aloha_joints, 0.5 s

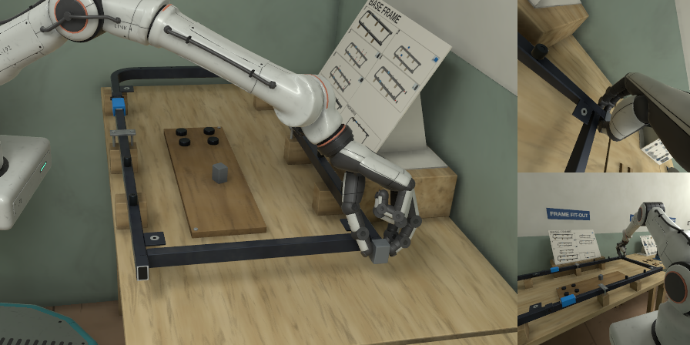R joints 15 50 59 -4 32 -44, 885 -226 83, 9 -33 -94, 98 19 3, 21, tips 13 44 176, 34 83 178, 10 88 178, -14 61 80, -31 59 73. Torso joints 430. Base. Camera 670 -1318 764, 0 89 -45, 100 3 6
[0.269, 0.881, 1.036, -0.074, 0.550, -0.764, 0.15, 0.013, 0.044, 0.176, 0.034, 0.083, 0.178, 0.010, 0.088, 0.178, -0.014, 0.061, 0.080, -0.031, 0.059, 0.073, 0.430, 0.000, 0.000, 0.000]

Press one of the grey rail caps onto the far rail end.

[0.270, 0.882, 1.034, -0.077, 0.555, -0.765, 0.27, 0.019, 0.037, 0.176, 0.034, 0.094, 0.178, 0.009, 0.096, 0.177, -0.014, 0.058, 0.089, -0.030, 0.055, 0.078, 0.430, 0.000, 0.000, 0.000]
